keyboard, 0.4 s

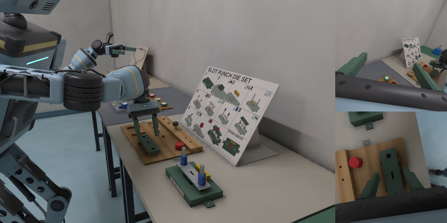R -81 395 851, 17 91 -38, -92 1 -40, 58. L -228 151 1467, 91 7 -41, -41 4 -91, 110. Camera 1260, -1 34 94, 100 2 0

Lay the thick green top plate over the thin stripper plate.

R> f6 w1
